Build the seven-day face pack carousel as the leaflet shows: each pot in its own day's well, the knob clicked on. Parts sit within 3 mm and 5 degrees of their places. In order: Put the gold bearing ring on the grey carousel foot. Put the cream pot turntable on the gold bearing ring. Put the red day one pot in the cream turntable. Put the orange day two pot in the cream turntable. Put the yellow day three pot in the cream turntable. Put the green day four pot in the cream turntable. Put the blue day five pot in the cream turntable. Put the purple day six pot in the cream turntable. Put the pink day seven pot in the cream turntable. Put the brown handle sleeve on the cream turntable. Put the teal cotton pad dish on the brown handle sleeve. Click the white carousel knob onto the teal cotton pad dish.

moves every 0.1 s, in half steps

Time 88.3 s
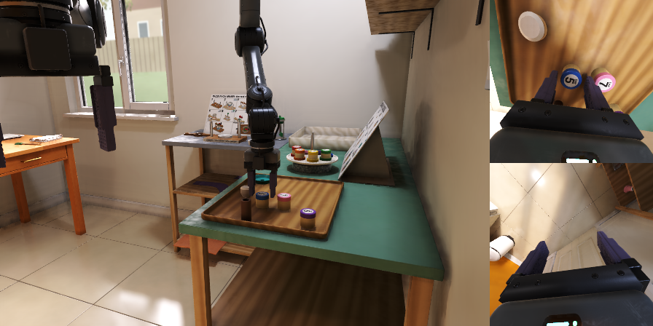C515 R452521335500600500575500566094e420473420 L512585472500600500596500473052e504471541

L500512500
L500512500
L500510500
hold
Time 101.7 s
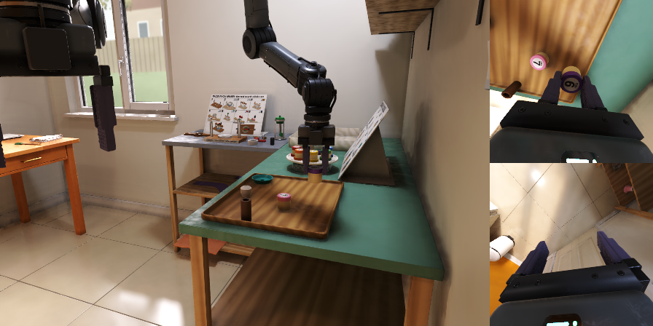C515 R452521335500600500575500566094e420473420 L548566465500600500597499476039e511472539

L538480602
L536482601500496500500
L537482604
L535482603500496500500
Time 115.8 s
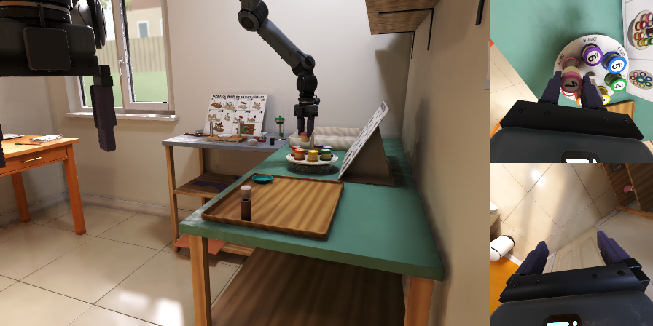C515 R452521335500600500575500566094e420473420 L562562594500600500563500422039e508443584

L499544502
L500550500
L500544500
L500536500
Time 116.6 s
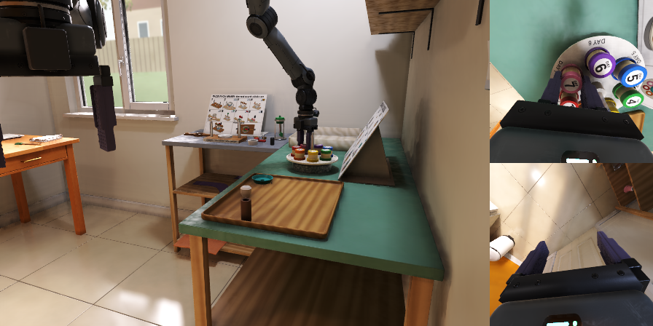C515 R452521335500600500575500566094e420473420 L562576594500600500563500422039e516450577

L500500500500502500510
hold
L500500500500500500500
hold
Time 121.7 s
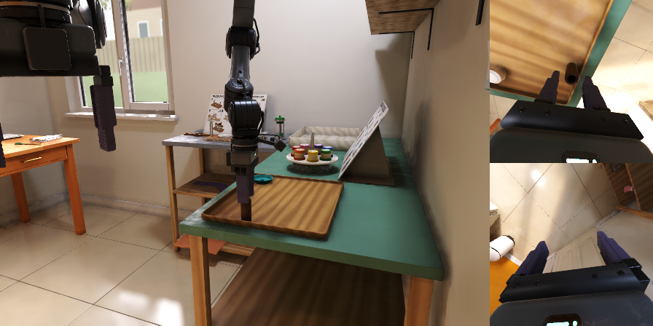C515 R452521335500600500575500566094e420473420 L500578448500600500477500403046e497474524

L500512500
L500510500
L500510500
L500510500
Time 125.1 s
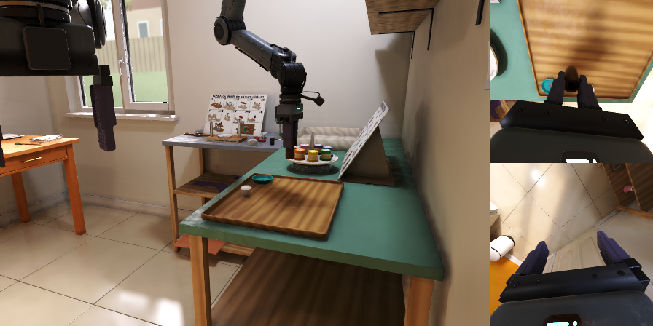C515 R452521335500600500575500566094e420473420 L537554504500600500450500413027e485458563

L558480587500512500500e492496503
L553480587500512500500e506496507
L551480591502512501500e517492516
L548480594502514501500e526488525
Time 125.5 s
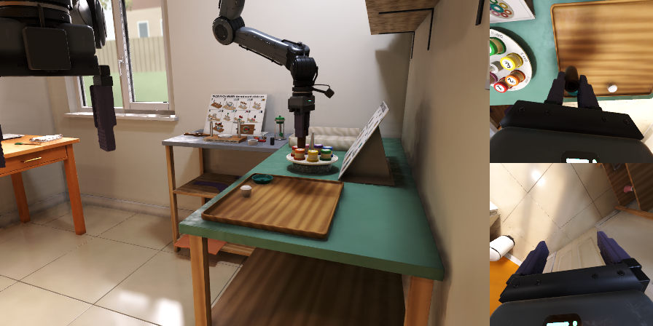C515 R452521335500600500575500566094e420473420 L548549523500600500442500418027e486457566

L545480595500514500500e529482533
L543478596500512500500e529478539
L538478596500512500500e528472541
L534480596500512500500e526468540
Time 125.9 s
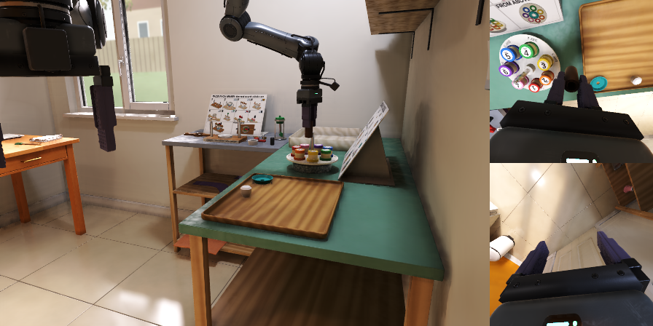C515 R452521335500600500575500566094e420473420 L558544545500600500434500425027e492452574

L531482597500512500500e524466539
L529482596500512500500e521466536
L525486590502512501500e520470529
L521490580502510501500e520474524
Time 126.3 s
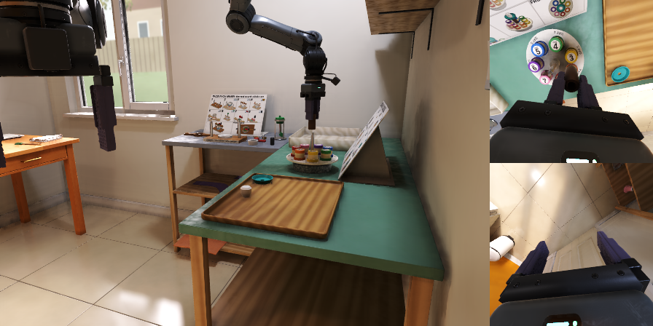C515 R452521335500600500575500566094e420473420 L564540566500600500428500431027e496444582

L518498563500508500500e516482518
L515504550500506500500
L509510535501504498500
L505514518501502498500
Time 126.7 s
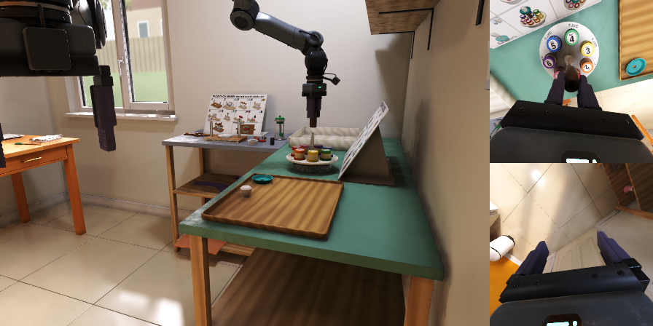C515 R452521335500600500575500566094e420473420 L567541577500600500424500435027e500441585

L501510507
hold
L500500500
hold
hold
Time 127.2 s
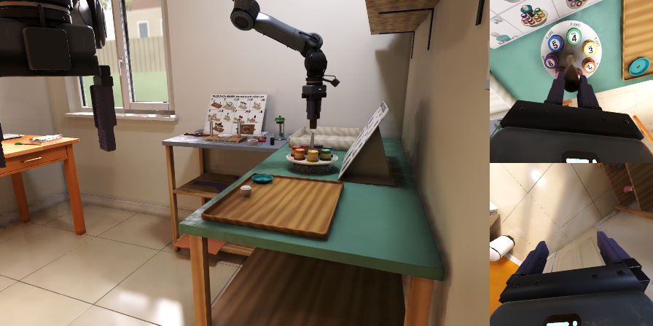C515 R452521335500600500575500566094e420473420 L567542578500600500424500435027e500441585

hold
L500512500
L499524502
L499528502
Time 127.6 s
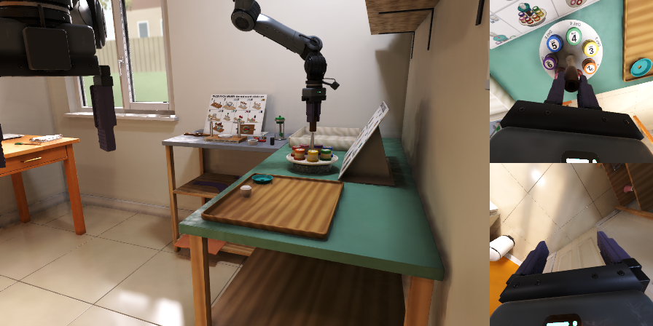C515 R452521335500600500575500566094e420473420 L567545578500600500424500435027e501442584

L500528500
L501532498
L500536500e509518484
L500548500e515516485
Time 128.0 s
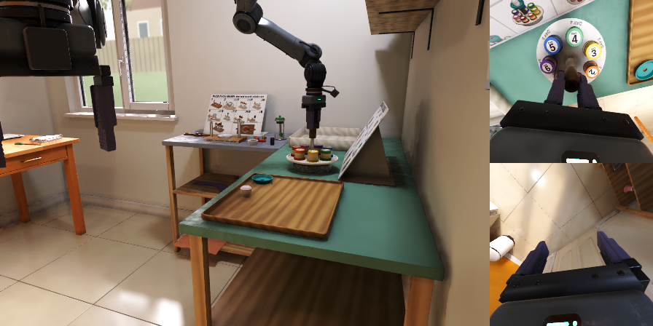C515 R452521335500600500575500566094e420473420 L567554578500600500424500435027e503445582

L498560499500500500500e531508494
L500552500e535500500
L500536500e530498502
L500526500e522498501
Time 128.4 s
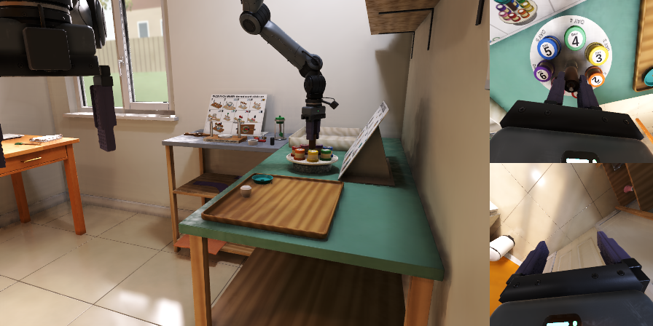C515 R452521335500600500575500566094e420473420 L567564578500600500424500435027e509446581

L500520500e516500498
L500512500e509498500
hold
hold
L498500499500500500513
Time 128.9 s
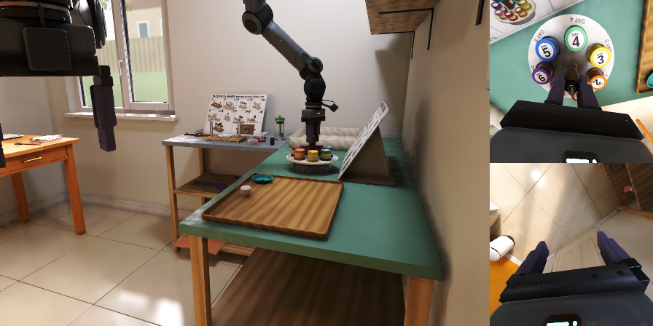C515 R452521335500600500575500566094e420473420 L567566578500600500424500435027e512446581

hold
hold
hold
L500500500
hold
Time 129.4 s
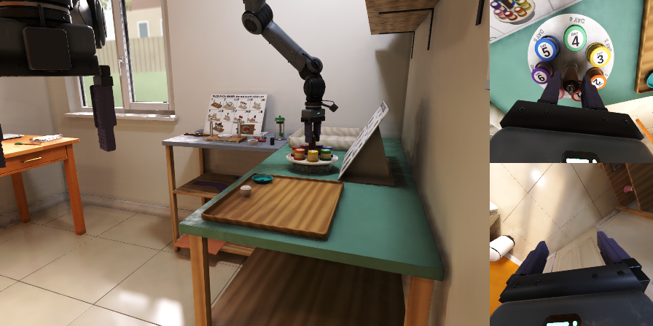C515 R452521335500600500575500566094e420473420 L567566578500600500424500435040e512446581

L502496501
L500476500e499480517
L500454500500500500504e497462531
L498432495
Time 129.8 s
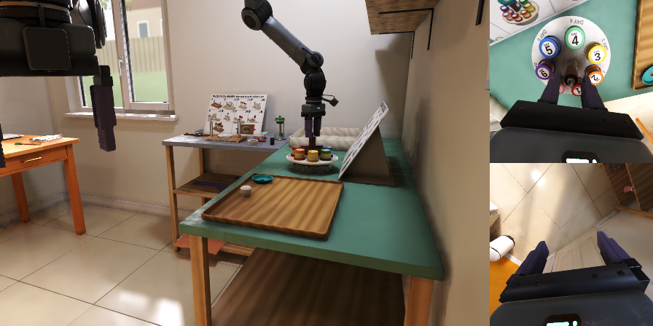C515 R452521335500600500575500566094e420473420 L567559578500600500424500435040e511441585

L491424481500498500522
L476450454500492500500
L464484429499488502522
L453518418499486502500e461528478
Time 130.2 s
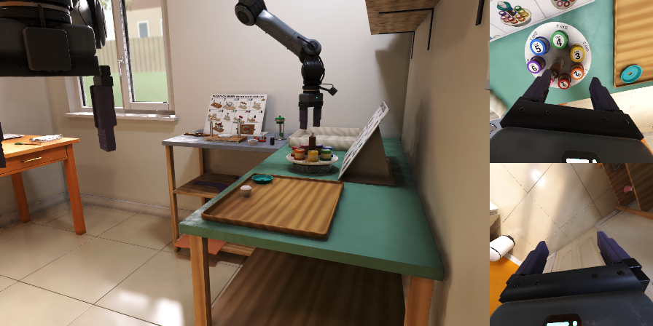C515 R452521335500600500575500566094e420473420 L562550566500600500428500430074e505437588

L449540423500486500507e458538471
L440550429500486500500e457536470
L434550438500486500500e454530471
L427548443500486500500e449524471
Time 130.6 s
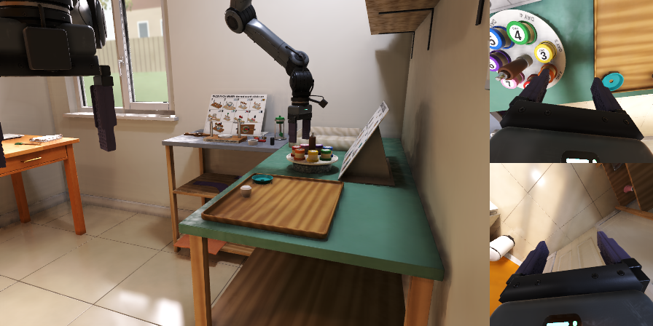C515 R452521335500600500575500566094e420473420 L548561552500600500436500423081e495444582

L425548447500486500500e449520471
L423550451500486500500e454518471
L422550454500486500503e456514472
L421548456498486499500e458514471
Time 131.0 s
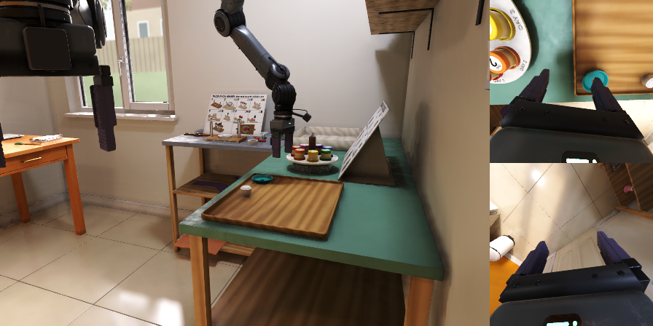C515 R452521335500600500575500566094e420473420 L531572541499600500445500416081e485449575

L427548458498488499500e464516468
L436546463501490498500
L446542469501490498500
L458538477500492500500
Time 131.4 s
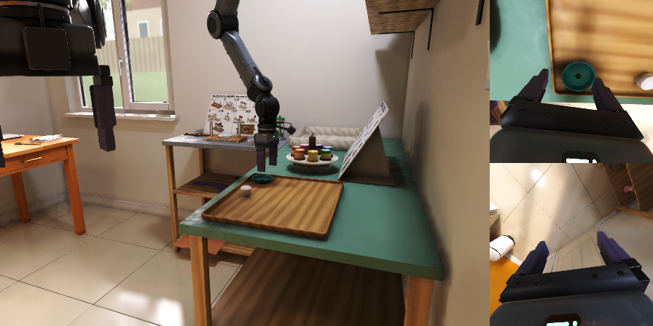C515 R452521335500600500575500566094e420473420 L517582533500600500452500412084e479452568

L471532483500494500500
L483524490e514510493
L491518496e522508501
L499510502
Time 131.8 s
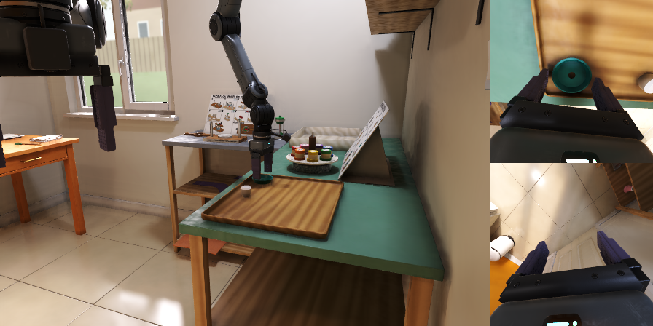C515 R452521335500600500575500566094e420473420 L514587531500600500454500411084e481455566

hold
hold
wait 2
L499502497
L499506497
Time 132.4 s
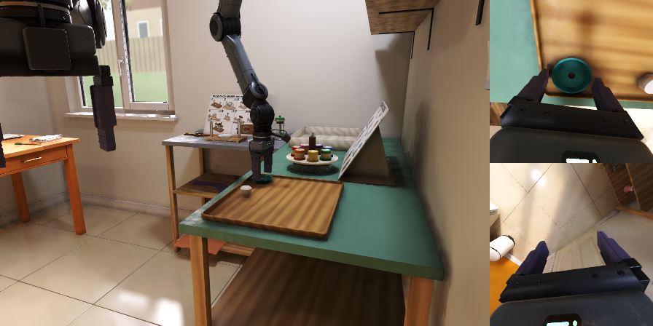C515 R452521335500600500575500566094e420473420 L514587531500600500454500411084e482455566

L499510497
L500510500
L500510500
L500512500
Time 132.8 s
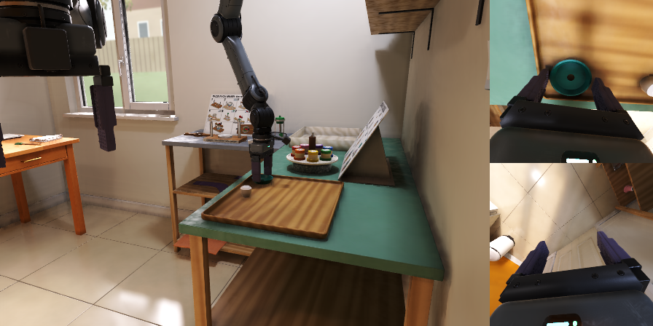C515 R452521335500600500575500566094e420473420 L514590531500600500454500411084e483457564

L500512500
L500510500
L500506500
hold
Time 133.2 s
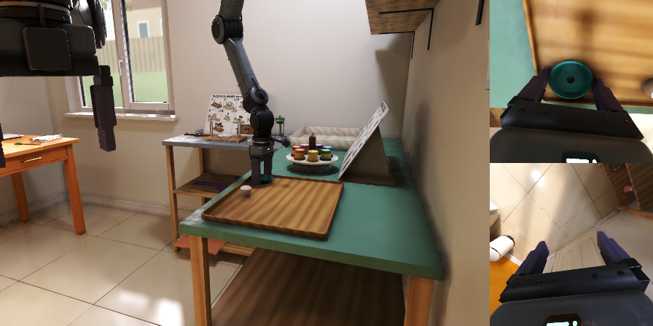C515 R452521335500600500575500566094e420473420 L514592531500600500454500411084e484458563

hold
L499500502500500500460
L500500500500500500460
L500500500500500500460
hold
L500500500500500500460
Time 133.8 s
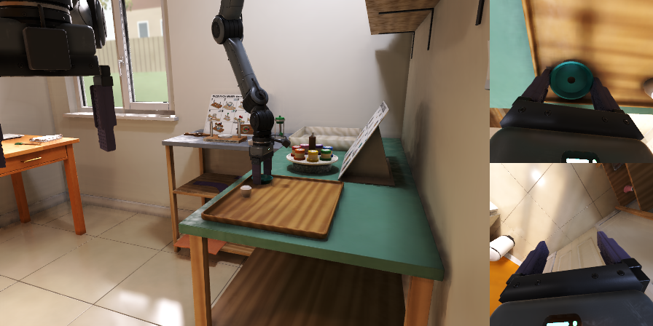C515 R452521335500600500575500566094e420473420 L514592530500600500454500411076e484458563

L500500500500500500490
L500498500500500500490
L500478500500500500490
L503454503
L518432513500498500500e481464538
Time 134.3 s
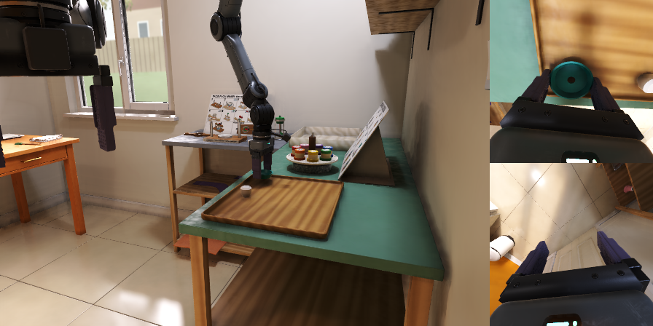C515 R452521335500600500575500566094e420473420 L514585531500600500454500411076e482455567

L539422522500496500500e484460541
L560428533500496500500e499468537
L573438542500494500500e511478529
L581446545499494502500e521486522
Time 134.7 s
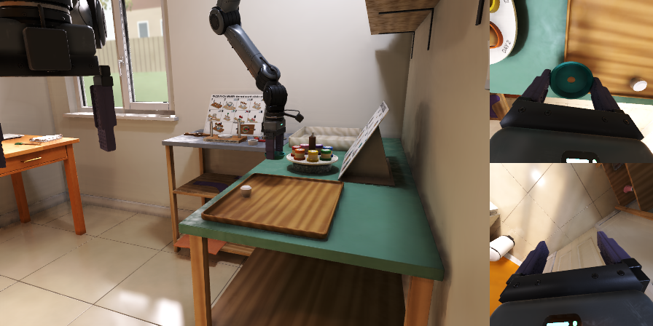C515 R452521335500600500575500566094e420473420 L528570539500600500457500410076e481448574

L584452546499494502500e529494517
L585458549500492500500e535498515
L584460553500492500500e540498513
L581460558500494500500e542496514
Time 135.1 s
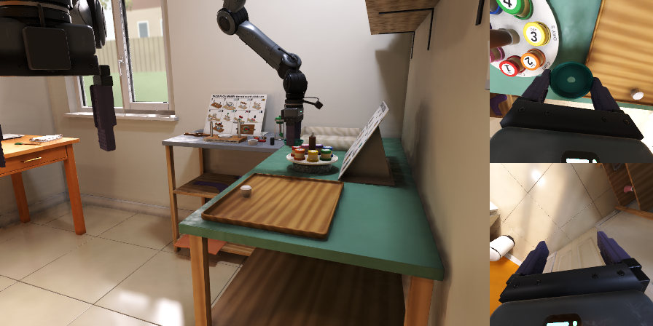C515 R452521335500600500575500566094e420473420 L546560550500600500462500407076e488446578

L578460561500494500500e545494516
L569462566500494500500e544490520
L562462572500494500500e541486521
L549466572502494501500e533482519
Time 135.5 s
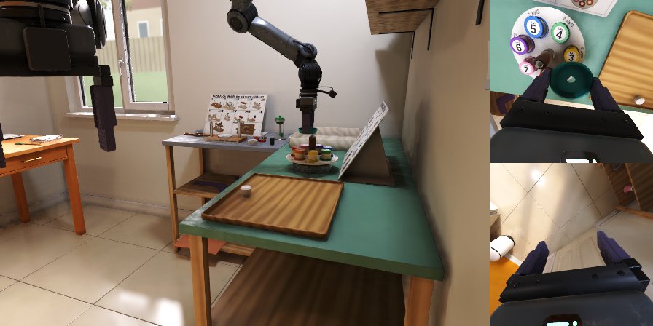C515 R452521335500600500575500566094e420473420 L561551565500600500467500406076e497444582

L537474569502494501500e526482516
L527488558500494500500
L521498547
L514508528
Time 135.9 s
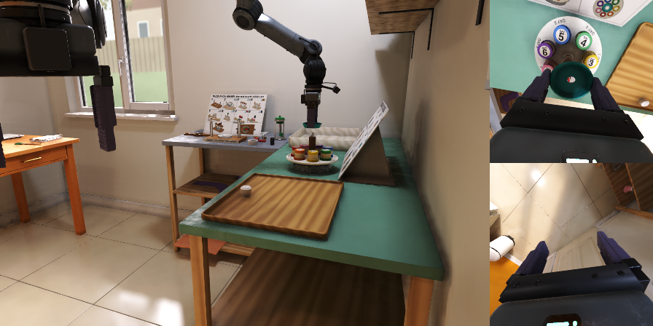C515 R452521335500600500575500566094e420473420 L566549577500600500470500405076e503441585

L508514512
L502510505
L499504502
hold
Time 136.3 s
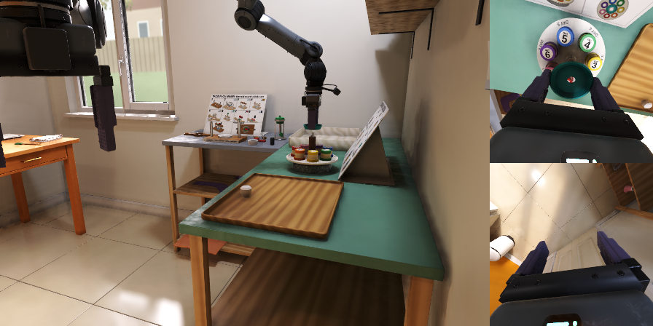C515 R452521335500600500575500566094e420473420 L567551578500600500469500405076e504441585

hold
hold
hold
L502510501
L502522501
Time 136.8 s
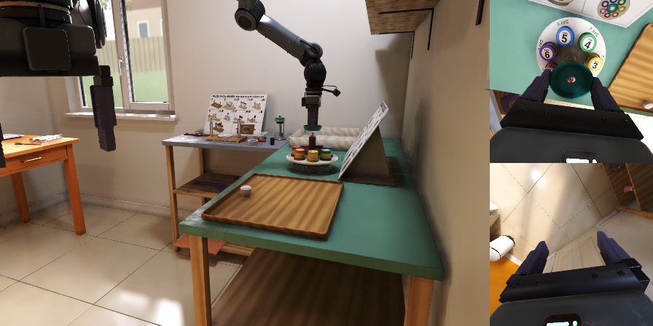C515 R452521335500600500575500566094e420473420 L567553578500600500469500405076e504442585

L503526499
L502526501
L499524502
L500522500
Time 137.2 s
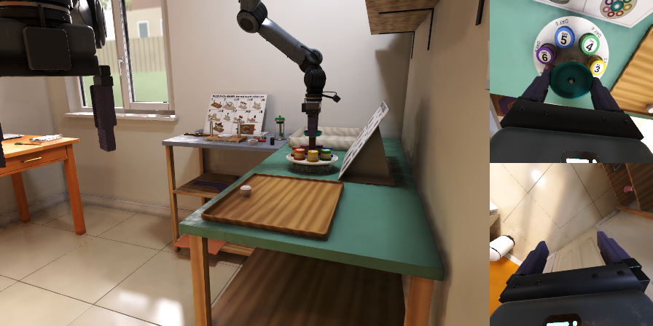C515 R452521335500600500575500566094e420473420 L567558578500600500470500405076e507444583

hold
L500504500
hold
hold
L500500500
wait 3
L500500500500500500513
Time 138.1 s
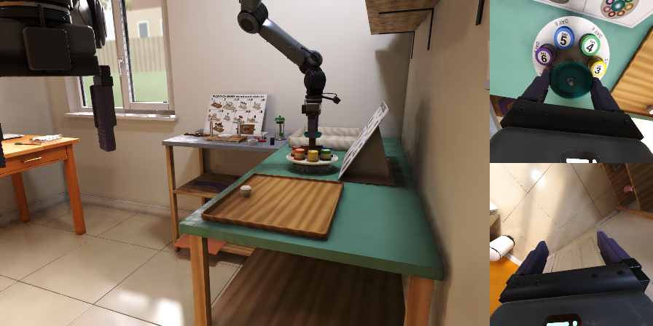C515 R452521335500600500575500566094e420473420 L567559578500600500469500405076e507445582

hold
hold
hold
L500492500
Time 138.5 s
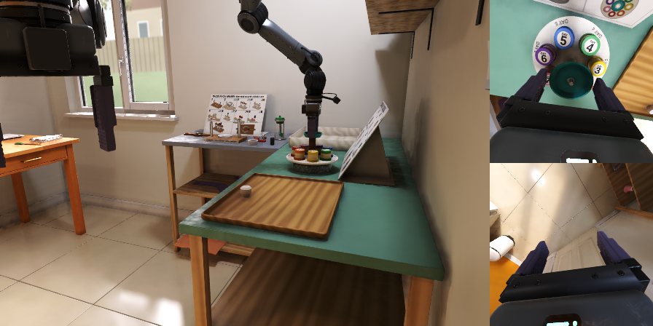C515 R452521335500600500575500566094e420473420 L567559578500600500469500405089e507445582

L500470500
L494452493
L478448475
L460462452500502500494e451488507
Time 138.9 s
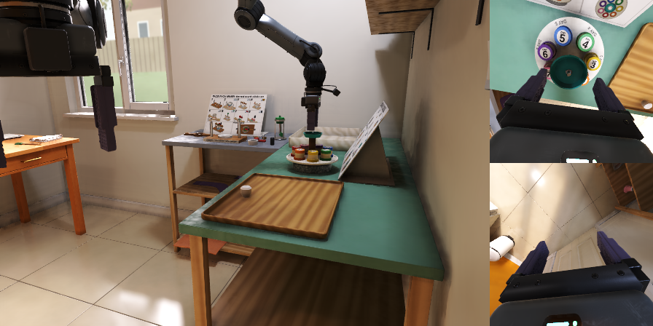C515 R452521335500600500575500566094e420473420 L566550576500600500469500405089e503441586

L443488431500504500500e446502493
L435510421500504500490e447510485
L434524418499504502500e452514481
L435530421499504502487e458516477
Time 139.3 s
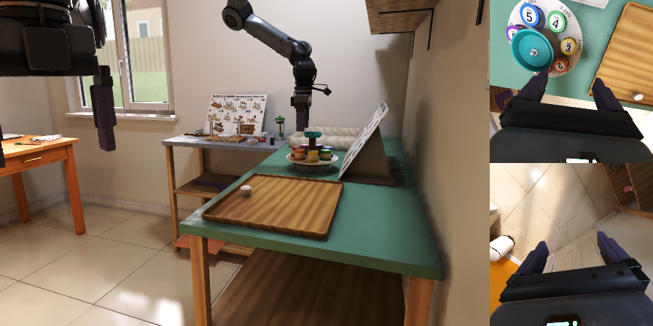C515 R452521335500600500575500566094e420473420 L552551560500600500467500406079e492442583

L437532421500506500500e460516476
L437532421498506499496e462514477
L437532420498504499500e467514476
L438532422500504500496e473514477
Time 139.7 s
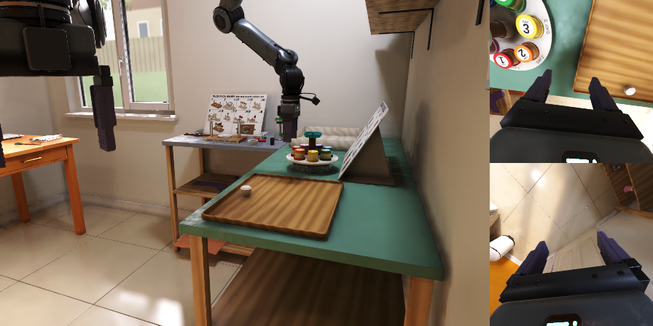C515 R452521335500600500575500566094e420473420 L539558542500600500463500407072e484445578

L437532421500504500500e477514479
L436532423500504500497e483514479
L436532423500506500500e490516478
L438532422500506500496e495520476
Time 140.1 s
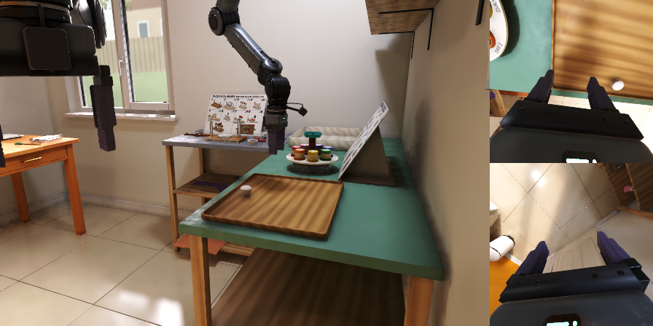C515 R452521335500600500575500566094e420473420 L525565525500600500459500409065e480449573

L437532421500504500500e501524474
L438532424500504500497e504526471
L439532427500504500500e505528465
L442532428500504500500e505530460
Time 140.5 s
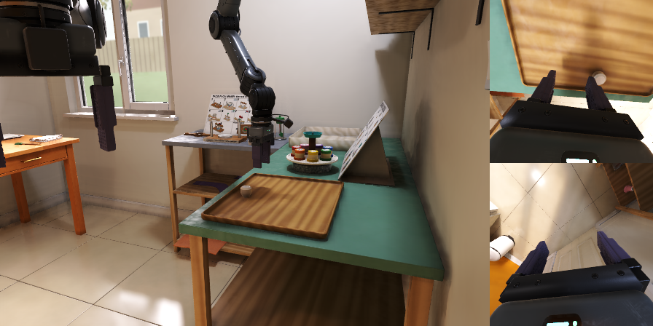C515 R452521335500600500575500566094e420473420 L513572510499600500457500410058e481455566

L450532436499504497500e505530460
L457532448498504499496e503526460
L467530461e503522464
L478526471500502500500e502518470
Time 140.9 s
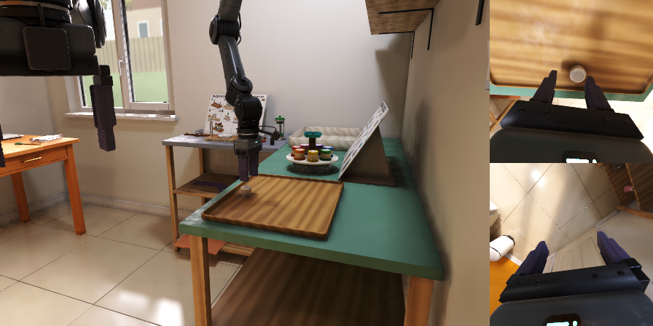C515 R452521335500600500575500566094e420473420 L501580496500600500454500411054e482461557

L488520484
L494514493
hold
hold
